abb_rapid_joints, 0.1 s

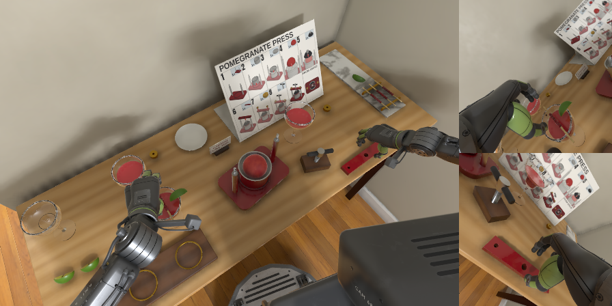R joints 53 89 -78 112 57 -31 20, 421 -420 54, 6 -13 -99, 95 30 2, 50, tips 15 15 124, 24 79 126, 6 79 125, -10 40 66, -21 39 60. L joints 53 89 -48 141 50 -59 56, 414 290 236, 29 0 -96, -95 12 -29, 54, tips 15 -12 124, 24 -81 125, 7 -81 125, -10 -40 66, -21 -39 59. Torso joints 459. Base. Camera 96 190 915, 48 -15 -87, -33 -94 -2
T_ROB_R: MoveAbsJ [53.0,89.1,-78.2,112.1,57.4,-31.2,20.2], vmax, fine, tool0;
T_ROB_R: g_MoveTo 49.8;
T_ROB_R: Set_thumb [15.0,14.5,124.2];
T_ROB_R: Set_index [24.0,79.2,125.6];
T_ROB_R: Set_middle [6.1,79.4,125.2];
T_ROB_R: Set_ring [-9.8,40.4,66.4];
T_ROB_R: Set_little [-21.4,39.3,59.8];
T_ROB_L: MoveAbsJ [53.1,89.1,-48.4,141.3,49.8,-59.0,56.0], vmax, fine, tool0;
T_ROB_L: g_MoveTo 54.3;
T_ROB_L: Set_thumb [15.3,-12.0,124.1];
T_ROB_L: Set_index [23.7,-81.2,125.2];
T_ROB_L: Set_middle [6.5,-81.4,125.2];
T_ROB_L: Set_ring [-9.6,-40.1,66.2];
T_ROB_L: Set_little [-21.1,-39.1,59.4];
Set_torso [458.8];
Set_base [0.0,0.0,0.0];

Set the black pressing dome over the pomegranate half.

T_ROB_R: MoveAbsJ [53.0,89.1,-78.2,112.2,57.4,-31.2,20.2], vmax, fine, tool0;
T_ROB_R: Set_thumb [15.0,13.8,124.2];
T_ROB_R: Set_index [23.5,78.7,125.1];
T_ROB_R: Set_middle [6.1,80.0,125.1];
T_ROB_R: Set_ring [-9.8,39.9,66.1];
T_ROB_R: Set_little [-21.1,38.9,59.5];
T_ROB_L: MoveAbsJ [47.8,99.3,-54.1,139.6,43.1,-46.0,61.1], vmax, fine, tool0;
T_ROB_L: g_MoveTo 54.1;
T_ROB_L: Set_thumb [15.4,-12.1,124.1];
T_ROB_L: Set_index [23.9,-80.7,125.5];
T_ROB_L: Set_middle [6.6,-81.4,125.4];
T_ROB_L: Set_ring [-9.6,-41.0,66.2];
T_ROB_L: Set_little [-20.9,-39.1,59.4];
